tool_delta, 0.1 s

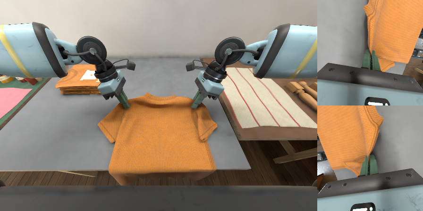R 146 340 269, -28 94 -20, -1 21 98, 3. L -131 337 269, 29 94 -20, 1 -21 -98, 3. Base. Head 0 52. Camera 393, 0 79 62, 100 0 0

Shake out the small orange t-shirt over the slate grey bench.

R505495503500500500497 L494504500500500500497 B505495500 E500499
